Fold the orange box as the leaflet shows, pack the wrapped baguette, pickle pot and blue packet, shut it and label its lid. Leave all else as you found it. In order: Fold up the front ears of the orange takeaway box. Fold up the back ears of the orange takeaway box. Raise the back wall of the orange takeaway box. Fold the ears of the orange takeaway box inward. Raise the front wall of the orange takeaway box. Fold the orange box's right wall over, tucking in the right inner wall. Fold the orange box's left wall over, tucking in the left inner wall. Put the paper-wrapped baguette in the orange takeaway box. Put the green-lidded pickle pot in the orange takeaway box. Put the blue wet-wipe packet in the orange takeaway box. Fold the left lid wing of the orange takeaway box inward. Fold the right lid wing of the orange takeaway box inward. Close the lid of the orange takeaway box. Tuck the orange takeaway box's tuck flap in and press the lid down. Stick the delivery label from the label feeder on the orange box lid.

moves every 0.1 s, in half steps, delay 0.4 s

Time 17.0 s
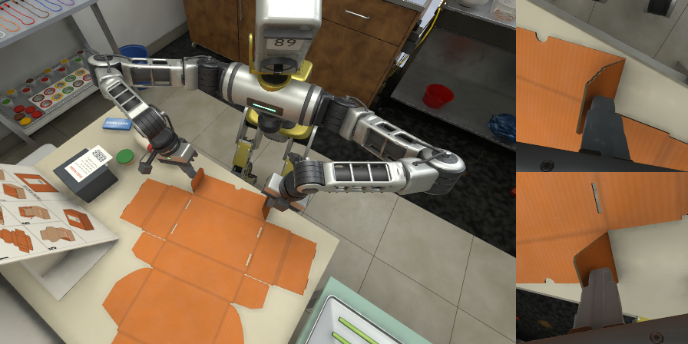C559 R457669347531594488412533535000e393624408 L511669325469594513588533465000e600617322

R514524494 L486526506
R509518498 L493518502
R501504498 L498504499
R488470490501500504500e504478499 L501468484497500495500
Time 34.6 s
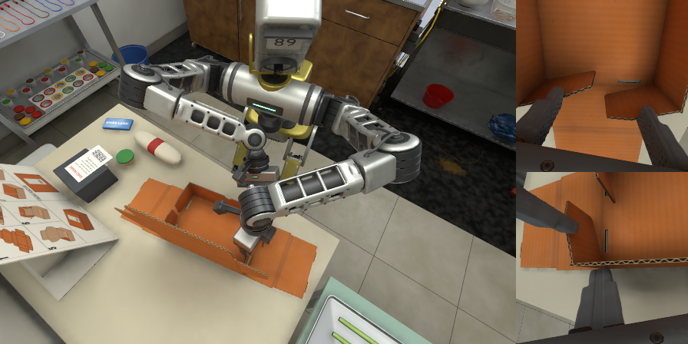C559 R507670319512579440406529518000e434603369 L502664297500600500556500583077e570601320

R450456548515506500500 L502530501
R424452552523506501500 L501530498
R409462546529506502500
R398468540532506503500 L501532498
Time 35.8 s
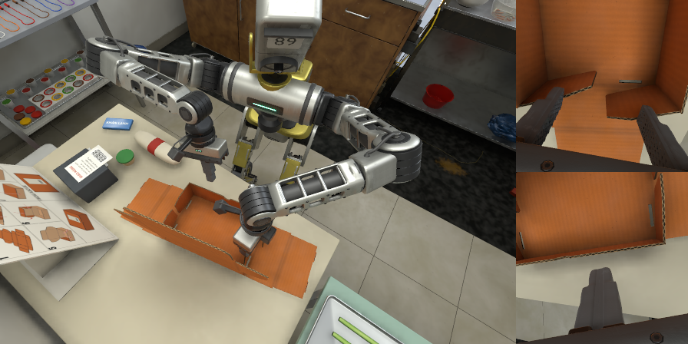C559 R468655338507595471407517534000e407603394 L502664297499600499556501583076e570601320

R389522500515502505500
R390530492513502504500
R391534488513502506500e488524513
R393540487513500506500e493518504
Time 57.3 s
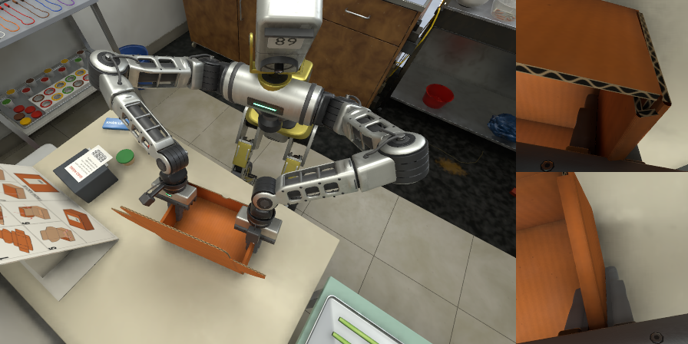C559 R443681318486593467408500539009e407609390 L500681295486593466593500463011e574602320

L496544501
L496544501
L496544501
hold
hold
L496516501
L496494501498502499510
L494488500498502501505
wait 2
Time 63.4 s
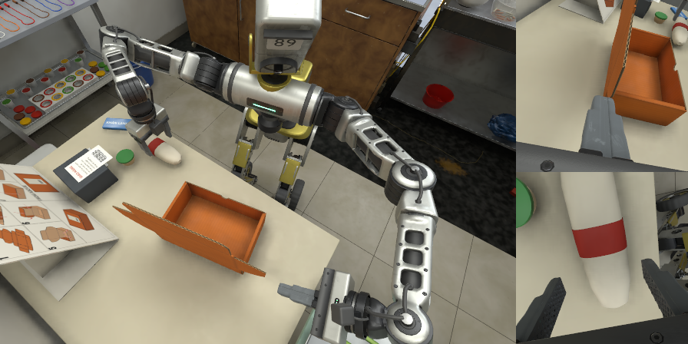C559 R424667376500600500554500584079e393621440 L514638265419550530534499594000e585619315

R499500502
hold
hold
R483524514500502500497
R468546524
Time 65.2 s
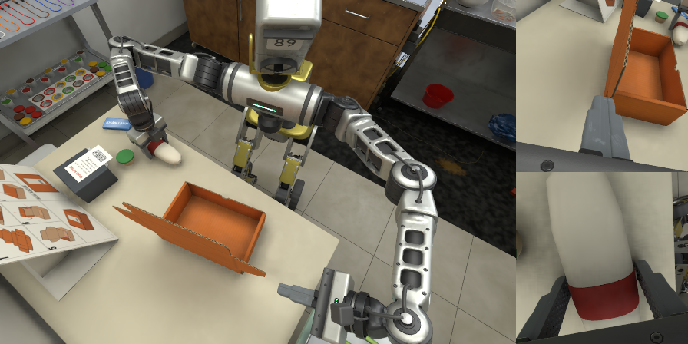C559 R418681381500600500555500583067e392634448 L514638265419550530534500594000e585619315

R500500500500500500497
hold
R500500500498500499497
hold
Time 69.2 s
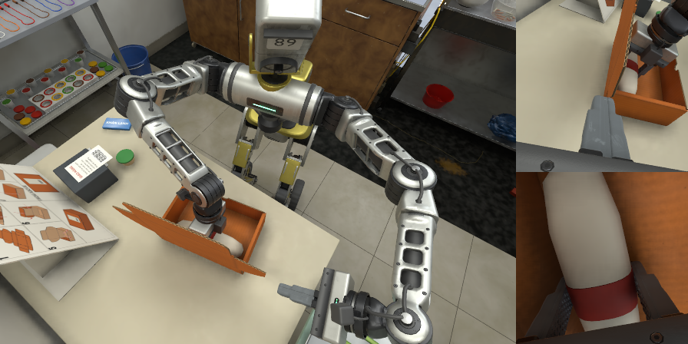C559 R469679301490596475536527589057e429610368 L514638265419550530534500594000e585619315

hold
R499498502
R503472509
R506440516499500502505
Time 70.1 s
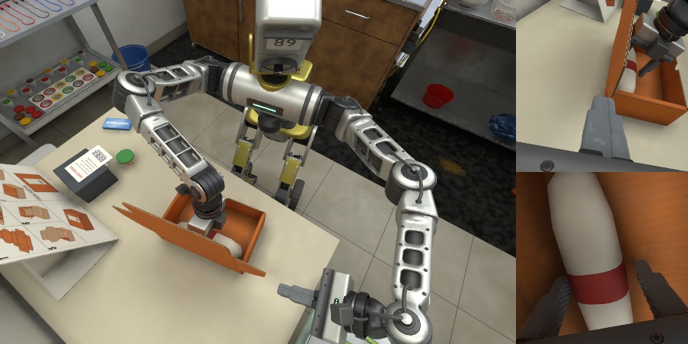C559 R470673302490596475536527589069e429607370 L514638265419550530534500594000e585619315

R426494574510474501500
R421500581510474501500
R421500581510474501500
R419500580510476501500e439520584
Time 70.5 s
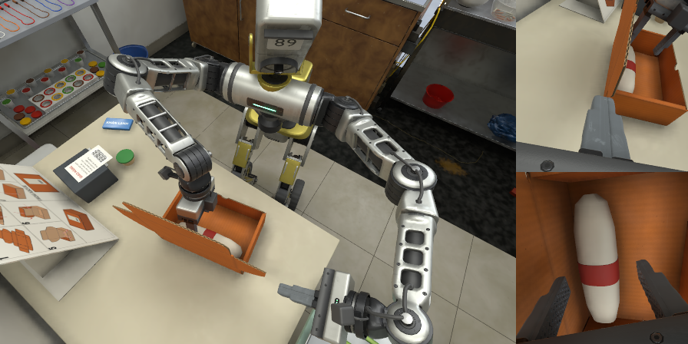C559 R464659309493597478522523595069e423601378 L514638265419550530534500594000e585619315

R419502580510476501503e447522586
R421506581508474500500e451530586
R421510581510474501500e458534585
R419514580510474501500
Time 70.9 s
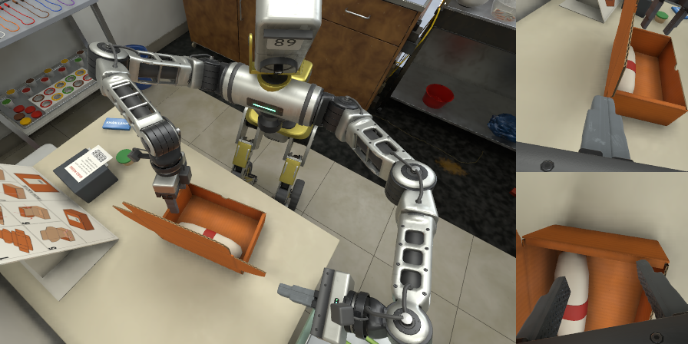C559 R448658325496598483503517598069e407604393 L514638265419550530534500594000e585619315

R419516580510474501505
R422518579510474501500
R424518578510474501500
R429524570510478501500
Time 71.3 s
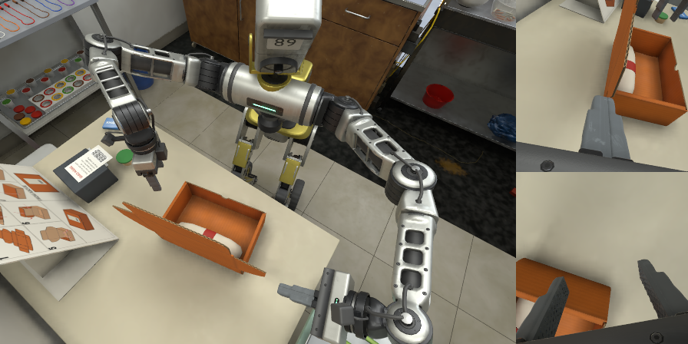C559 R431659343499599489484511598072e397611412 L514638265419550530534500594000e585619315

R435528562508482500500
R444532554506486502500
R455532547504488501500
R473522527
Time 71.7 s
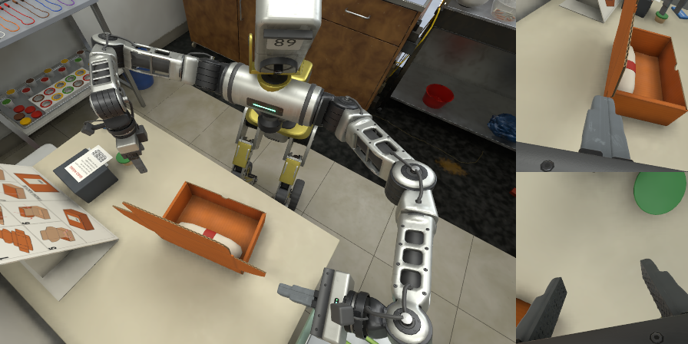C559 R414663360500600495465505594077e392621430 L514638265419550530534500594000e585619315

R489510509502498501500
hold
hold
R481524492
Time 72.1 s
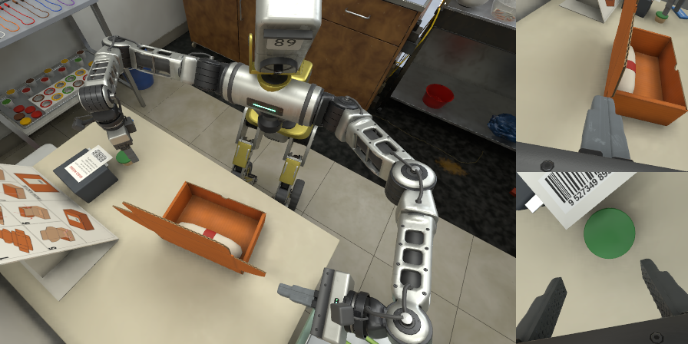C559 R402669372500600499455501589077e391630442 L514638265419550530534500594000e585619315

R465546485500500500497
R465554485
R476546489
R487528494499500502497
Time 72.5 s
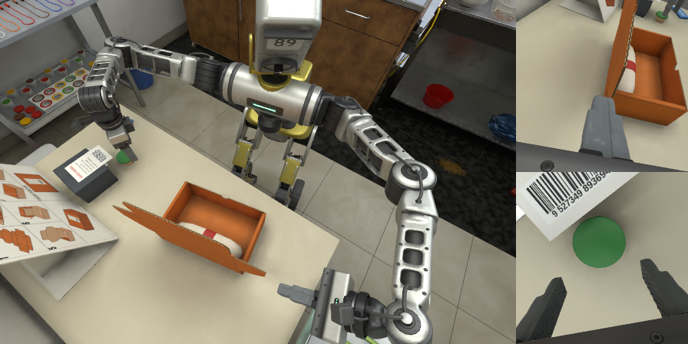C559 R401671373500600500454500589077e391631443 L514638265419550530534500594000e585619315

hold
R500500500499500502497
hold
R500498500500500500497
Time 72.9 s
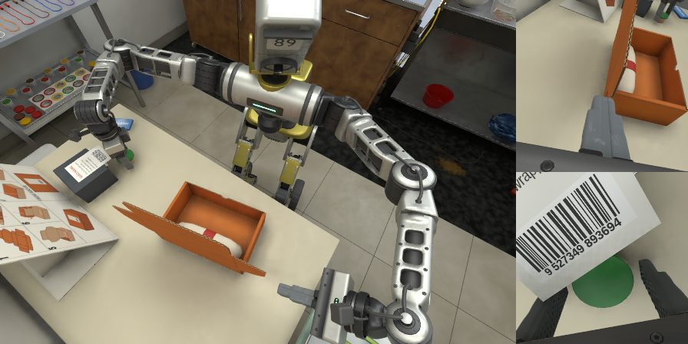C559 R395681370501600500454500589074e391633442 L514638265419550530534500594000e585619315

hold
R500500500500500500497
hold
R500500500500500500497
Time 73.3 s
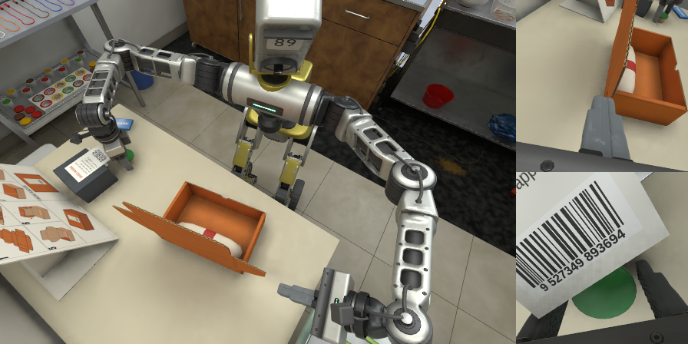C559 R394682370500600500454500589068e391633442 L514638265419550530534500594000e585619315

hold
R500500500500500500497
hold
R500500500500500500497
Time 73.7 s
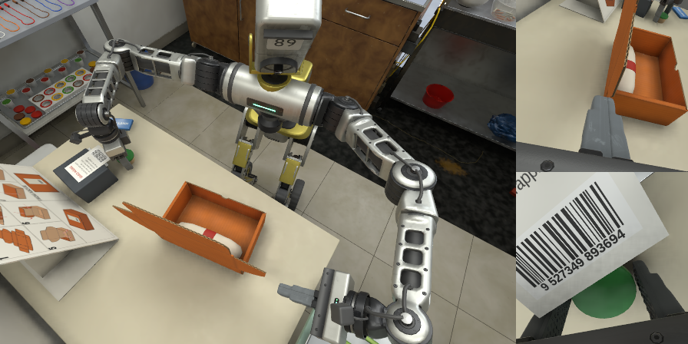C559 R394682370500600500454500589062e391633442 L514638265419550530534500594000e585619315

hold
R500500500500500500497
hold
R500500500500500500497
hold
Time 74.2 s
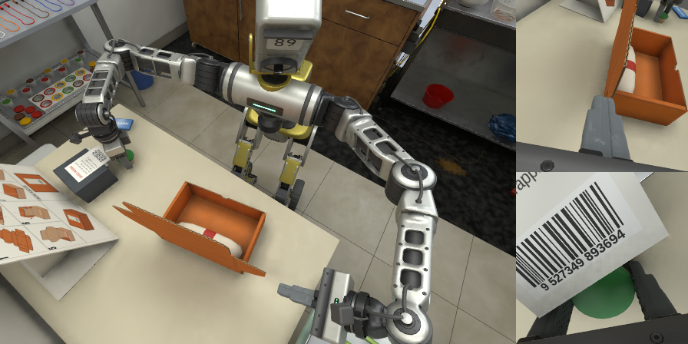C559 R394682370500600500454500589054e391633442 L514638265419550530534500594000e585619315

hold
R507464496500498500497e500486492
R516430490500494500500e500472485
R537422476500486500500
R557436465501480498500
R575446454500476500500
R583450448500474500500
R588458445500474500500e513446429
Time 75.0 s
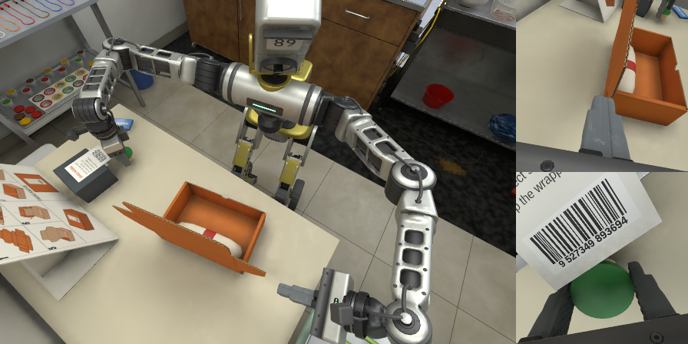C559 R396675369499600500452500588054e391630440 L514638265419550530534500594000e585619315

R588466445501476498500e520446427
R592478444498478499500
R593488442498482499500
R595496441501484498500
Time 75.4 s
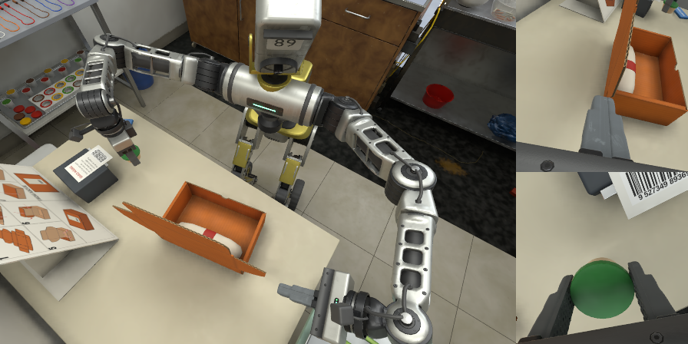C559 R410662360499600500438499578054e392621428 L514638265419550530534500594000e585619315

R596498439501484498500e542468415
R595500441500484500500
R593500440498484499500
R595500441498484499500
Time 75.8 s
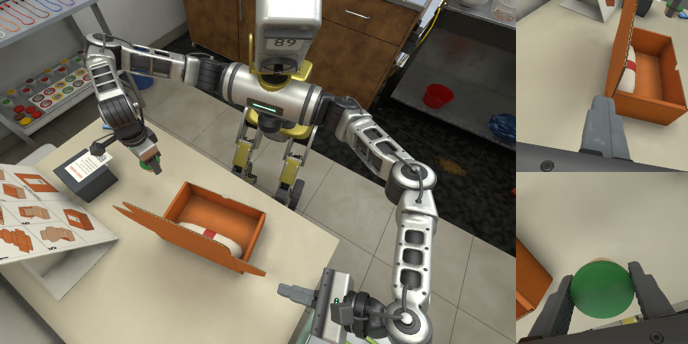C559 R429657348499600500426500567054e397611411 L514638265419550530534500594000e585619315

R595500441498484499500e567486422
R595500441500484500500e574488426
R593500440500484500500e580496430
R593500440498484499500e583502433
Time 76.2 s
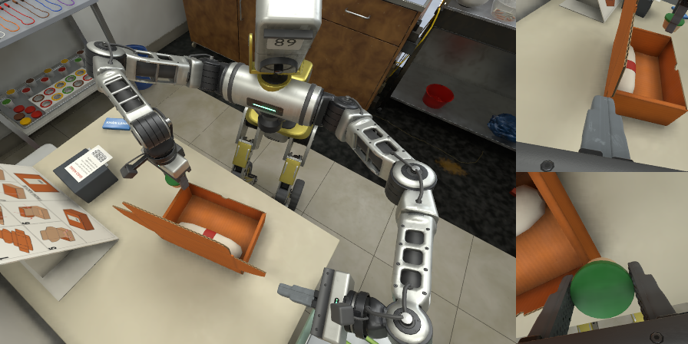C559 R450657335500600500419500558054e407605393 L514638265419550530534500594000e585619315

R593502442498486499500e585508440
R580512451498488499500e576514450
R562530460500488500500e558522461
R535554475e529528473
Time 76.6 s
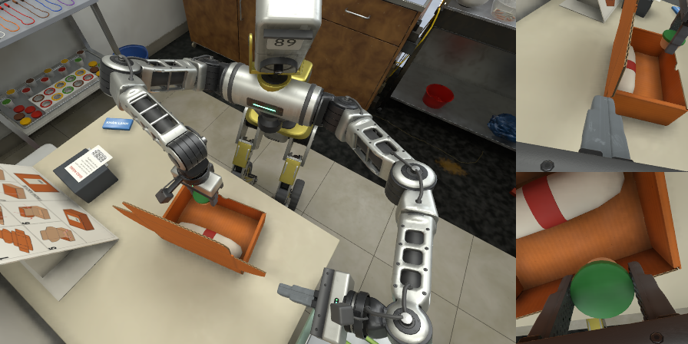C559 R470657322499600501412499548054e423603376 L514638265419550530534500594000e585619315

R514574489e505532483
R503580497e493532489
R501574498
R500558500
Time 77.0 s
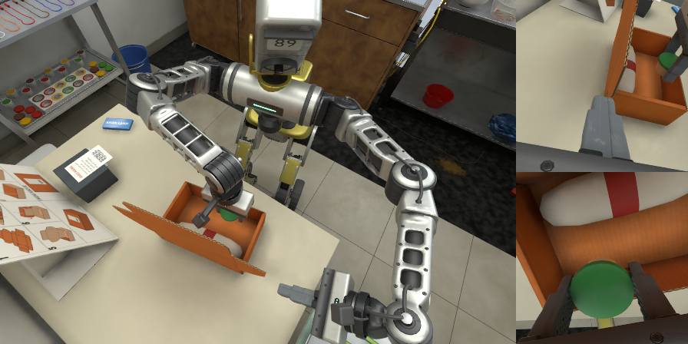C559 R487660312500600500408499539054e439606365 L514638265419550530534500594000e585619315

R499540502
R500518500
R498506499
hold
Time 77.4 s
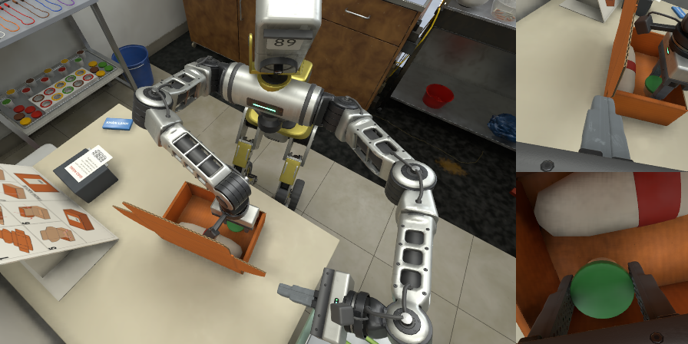C559 R489676310499600500408499538054e439613362 L514638265419550530534500594000e585619315

hold
R500500500500500500512
hold
hold
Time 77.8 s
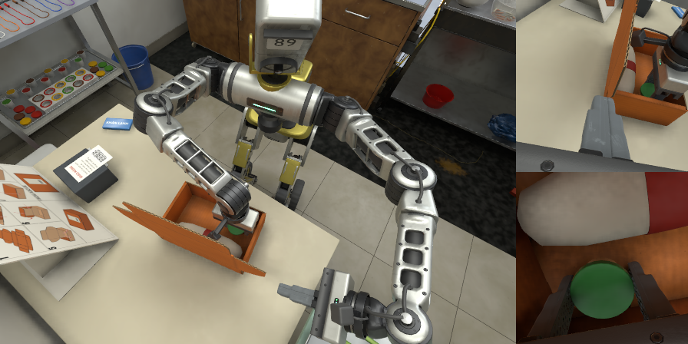C559 R489681310500600500408500538054e439616361 L514638265419550530534500594000e585619315

hold
R500482500
R500450500
R495422503500508500503
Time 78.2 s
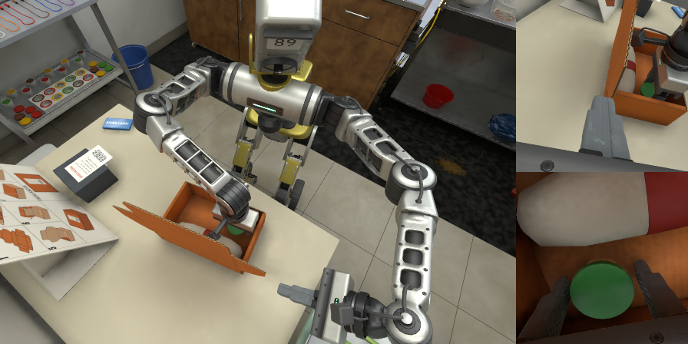C559 R489681310500600500408500538066e439616361 L514638265419550530534500594000e585619315

R488410507500522500500
R471420519500532500500
R454442536500532500500e458458542
R438468554501530498500e436466552
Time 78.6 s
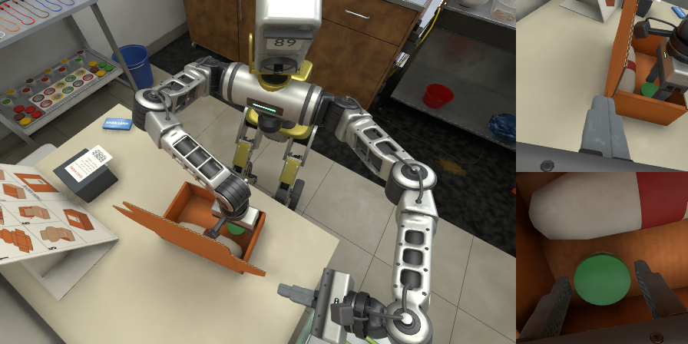C559 R489674310500600500408500539066e439614362 L514638265419550530534500594000e585619315

R425486567500526500500
R419498574500524500500
R419502576502524501500
R418502578502524501500
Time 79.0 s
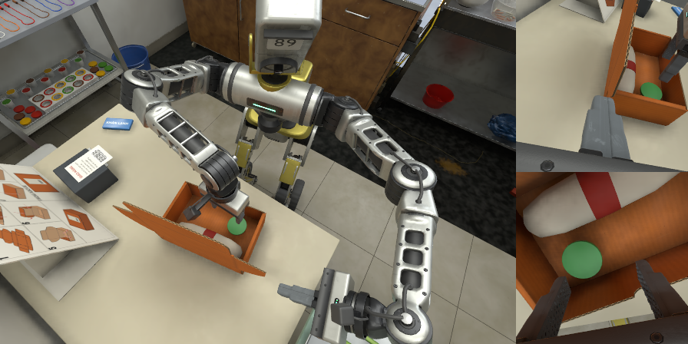C559 R482659316500600500418500558069e435605368 L514638265419550530534500594000e585619315

R416500577502524501500e432502588
R416500577500524500500e436506594
R418500578500524500500e442514595
R416502577502524501500e446524596
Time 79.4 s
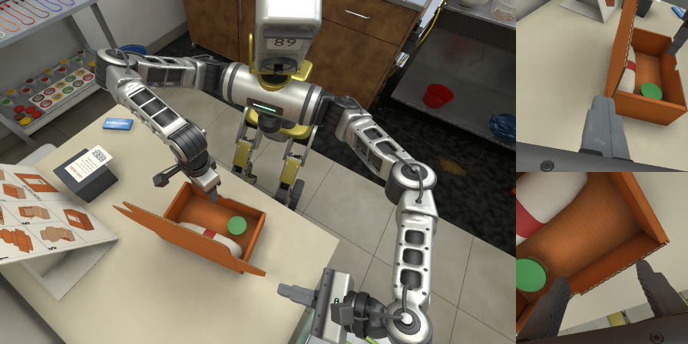C559 R465658332500600500430500572069e417602382 L514638265419550530534500594000e585619315

R417506575502524501500e454534599
R419510576502526501503e459542601
R419512576502526501500e466552600
R417514575502526501500e474560601
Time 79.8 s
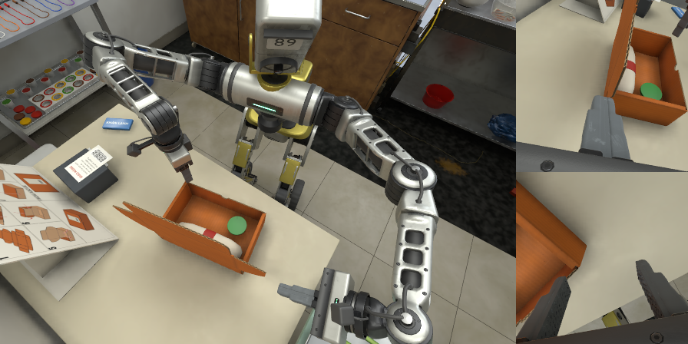C559 R447658348500600499444501583069e403604402 L514638265419550530534500594000e585619315

R417514575502524501500
R416514577502524501500
R416514577501526502500
R417514575501526502500
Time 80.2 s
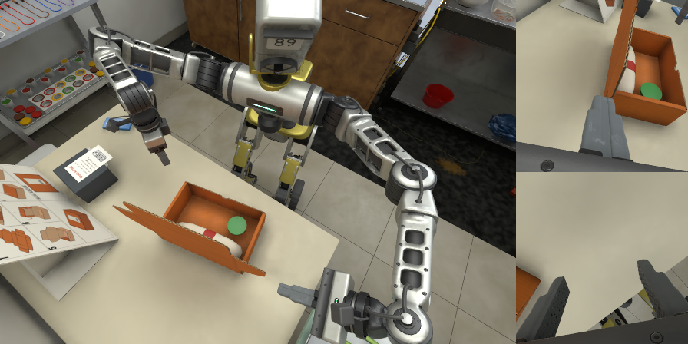C559 R430660364501600499461501592072e394613424 L514638265419550530534500594000e585619315

R417512575501526502500
R425514567502522501500
R440516555502518501500e519540549
R449516545502514501500e520522544
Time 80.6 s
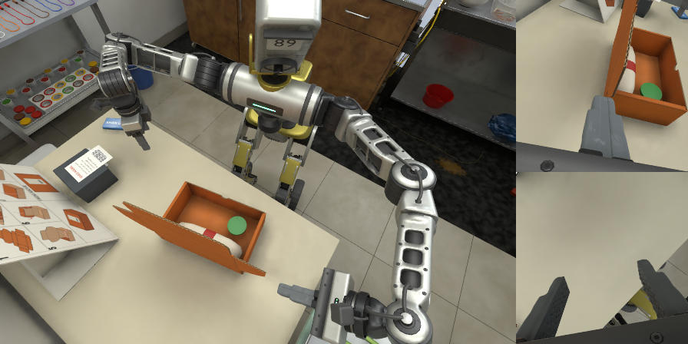C559 R413664381500600499479501598072e392629444 L514638265419550530534500594000e585619315

R449520545501512502500e524516547
R446526548499512502500e527514548
R445530552500514500500e530510547
R443532552500514500500e529502542
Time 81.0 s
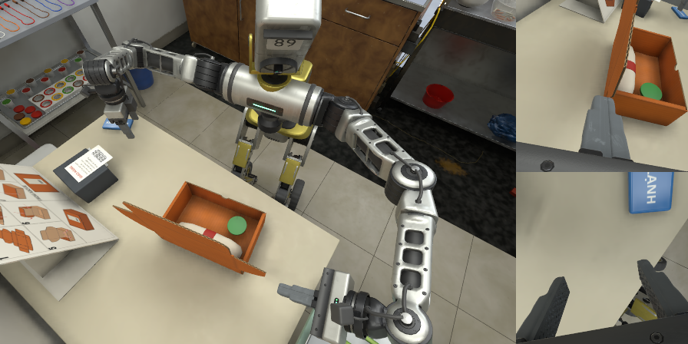C559 R399667394501600500494500600072e396643458 L514638265419550530534500594000e585619315

R457526539502510501500e522496532
R480514519e511496518
R495502503499500502500
hold
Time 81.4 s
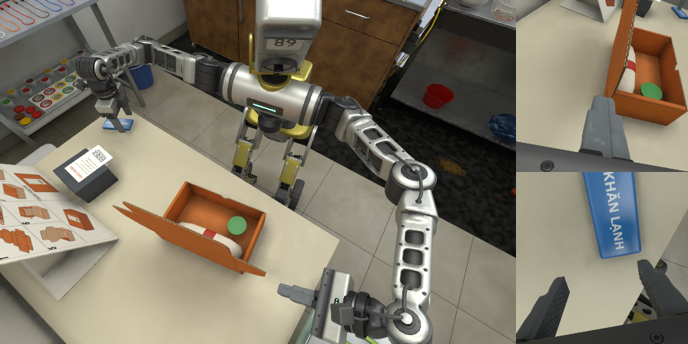C559 R387672404501600499503500600072e402646468 L514638265419550530534500594000e585619315

hold
R478522504e504490507
R458542506500500500497e504486507
R458540506
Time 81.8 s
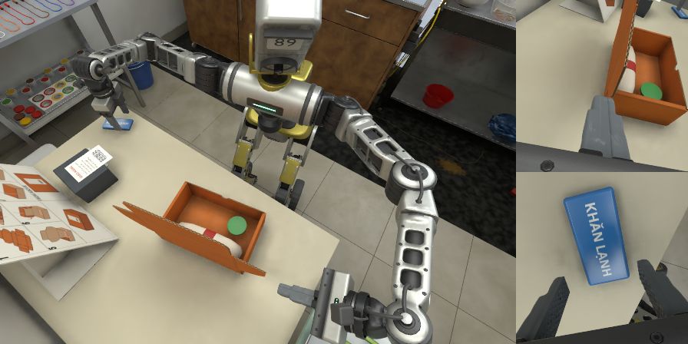C559 R383675408500600500506500600072e405645472 L514638265419550530534500594000e585619315

R472522504
R487508502500498500497
hold
R500500500500500500497
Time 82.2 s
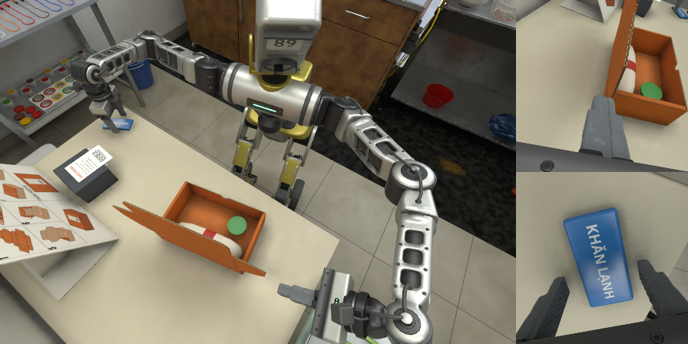C559 R377681409500600500506500600069e405644473 L514638265419550530534500594000e585620315

hold
R500500500499500502497
hold
R500500500500500500497
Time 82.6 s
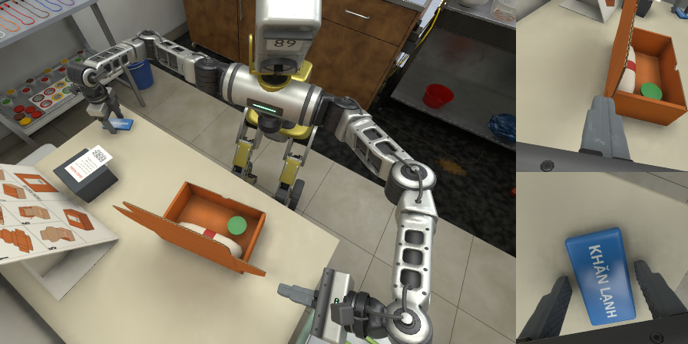C559 R375682409501600500506500600063e405643473 L514638265419550530534500594000e585620315

hold
R500500500500500500497
hold
R500500500500500500497
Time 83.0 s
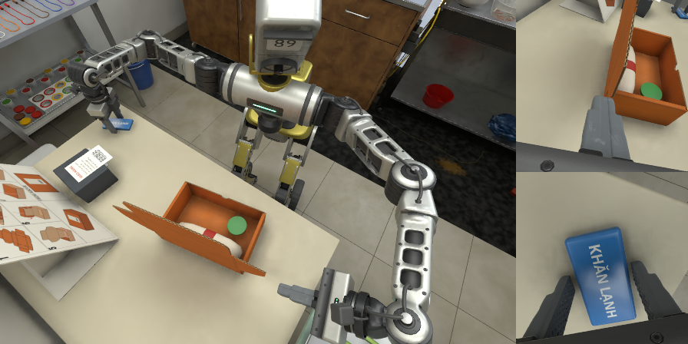C559 R375682409500600500506500600057e405643473 L514638265419550530534500594000e585620315

hold
R500500500502500501497
hold
R500500500500500500497
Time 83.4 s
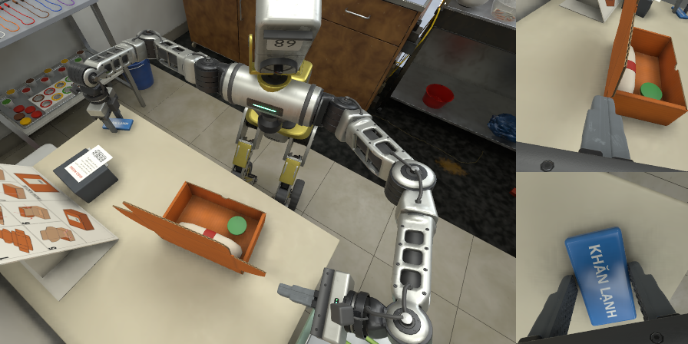C559 R375682409500600500506500600051e405643473 L514638265419550530534500594000e585620315

hold
hold
R506468493500502500500
R518438482500504500500
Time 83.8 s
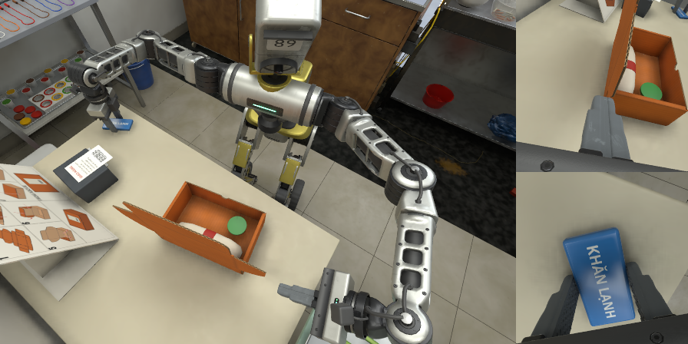C559 R375682409500600500506500600050e405643473 L514638265419550530534500594000e585620315

R539438462500506500500
R555458441500506500500
R568470427500508500500
R576476422501508498500
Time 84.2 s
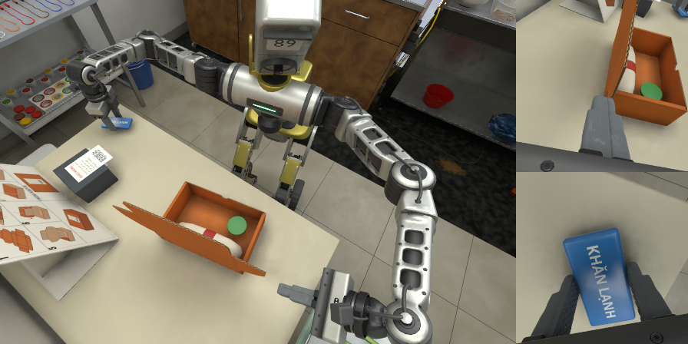C559 R376678409500600500507500600050e405643473 L514638265419550530534500594000e585620315

R578480421501508498500
R576482421500510500500
R576480421498510499500
R578480421498510499500e478476408
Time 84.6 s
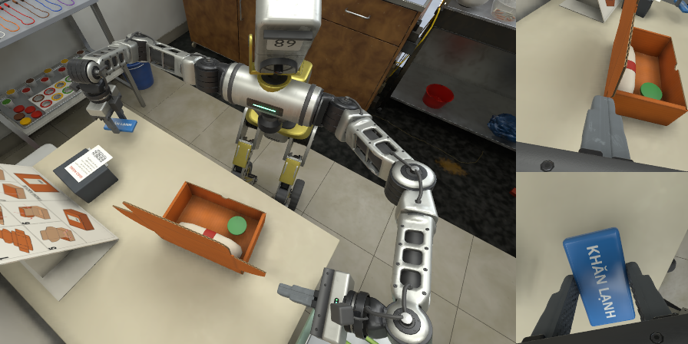C559 R388669396500600500512500599050e399640464 L514638265419550530534500594000e585620315

R578480421500510500500e483470405
R576480421500508500500
R576482421499508498500
R578484421499508498500
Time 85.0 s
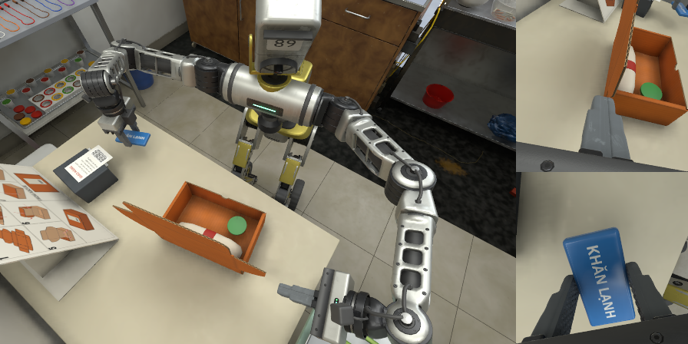C559 R404665379500600500518500598050e392637447 L514638265419550530534500594000e585620315

R580488422500508500500
R582492422500508500500
R581494424498508499500e531476403
R581496424498508499500e541474406
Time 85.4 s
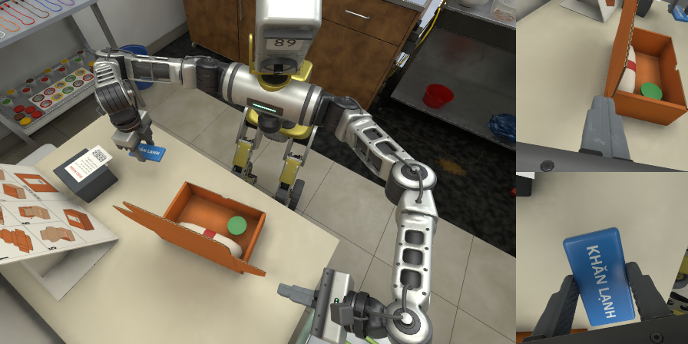C559 R421661362500600500525500597050e390630425 L514638265419550530534500594000e585619315

R581494424498508499500
R583496425500508500500
R583494425500508500500
R578498427498506499500
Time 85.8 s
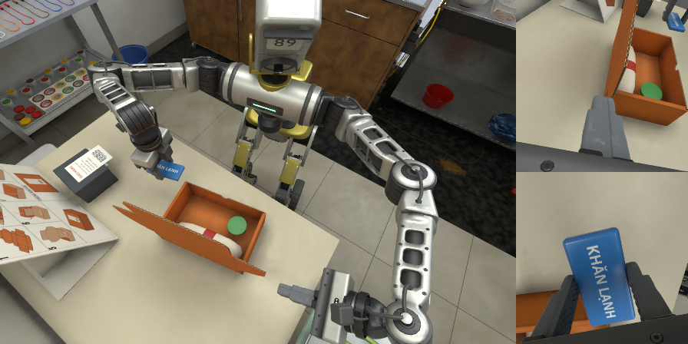C559 R438659345500600500530500595050e395625403 L514638265419550530534500594000e585619315

R564516440498506499500
R546538458
R523560478
R509576490
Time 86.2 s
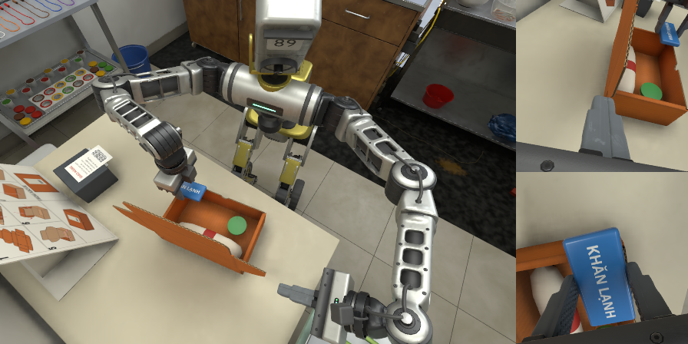C559 R456658329500600501536499593050e407621383 L514638265419550530534500594000e585619315

R501578498
R500568500
R498550501
R499532502
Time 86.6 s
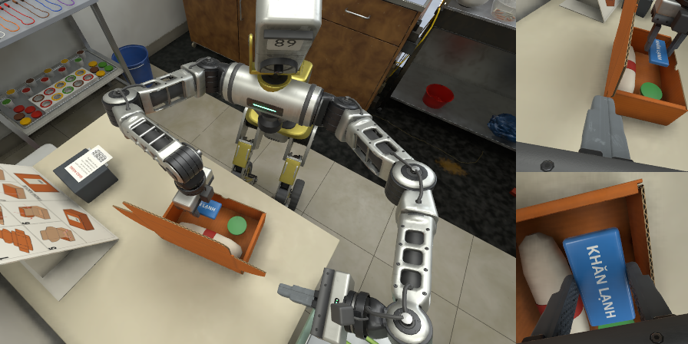C559 R465667321500600500538500593050e415623373 L514638265419550530534500594000e585619315

R500516500
hold
hold
hold
